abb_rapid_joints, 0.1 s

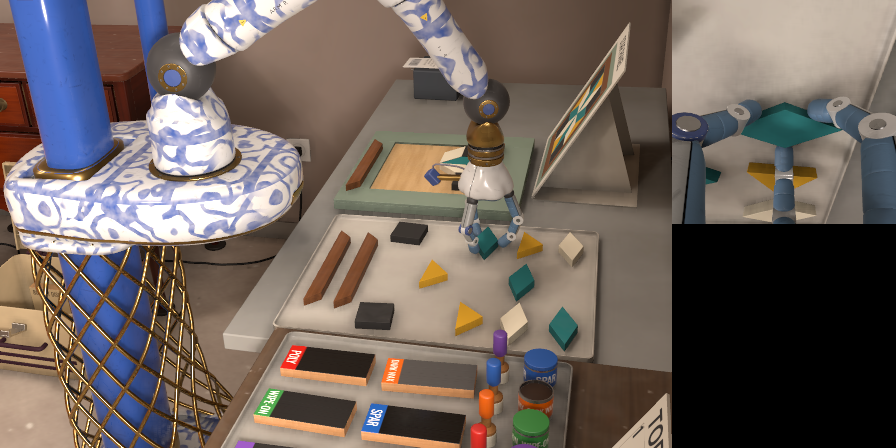R joints -9 52 2 95 -4 33 -49, 546 88 820, 0 0 -100, 46 89 0, 45, tips 0 -30 147, 27 16 147, -25 15 146. Torso joints 586. Base. Camera 718 -1303 1594, -27 84 -46, 96 27 -7
MoveAbsJ [-8.6,52.2,2.4,95.2,-4.0,32.5,-49.5], vmax, fine, tool0;
g_MoveTo 44.7;
Set_thumb [0.0,-30.2,146.9];
Set_index [27.3,15.6,146.6];
Set_middle [-25.4,14.8,146.5];
Set_torso [586.5];
Set_base [0.0,0.0,0.0];

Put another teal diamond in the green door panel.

MoveAbsJ [-8.6,52.0,2.4,95.3,-4.0,32.6,-49.4], vmax, fine, tool0;
g_MoveTo 28.7;
Set_thumb [0.0,-27.4,146.7];
Set_index [24.6,14.4,146.4];
Set_middle [-21.8,12.5,145.9];
Set_base [0.0,-0.1,0.0];
